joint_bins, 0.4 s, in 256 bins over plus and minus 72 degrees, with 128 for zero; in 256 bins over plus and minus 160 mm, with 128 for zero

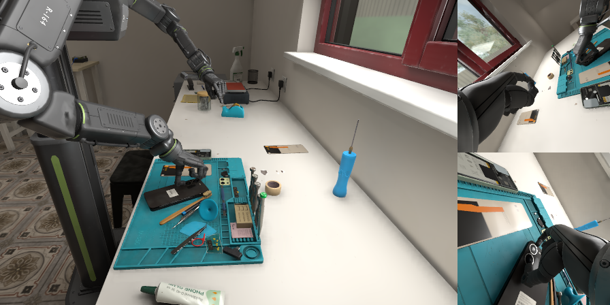R joints -32 46 -29 116 160 39 -130, 261 -240 762, 4 -12 -99, 97 25 1, 24, tips 13 14 91, 14 65 91, 6 37 54, -8 36 48, -18 35 44. L joints 64 51 -109 112 11 -2 46, 399 46 911, 13 -37 -92, -30 87 -39, 0, tips 28 -65 79, 24 -92 102, 5 -33 54, -8 -32 49, -18 -31 46. Torso joints 831. Base. Camera 189 -866 1180, 24 86 -45, 96 -26 2

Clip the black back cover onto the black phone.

129 127 128 127 128 127 128 29 128 128 128 128 128 128 128 128 128 128 128 128 128 128 128 128 128 128 128 128 128 128 0 128 128 128 128 128 128 128 128 128 128 128 128 128 128 128 128 128 128 128
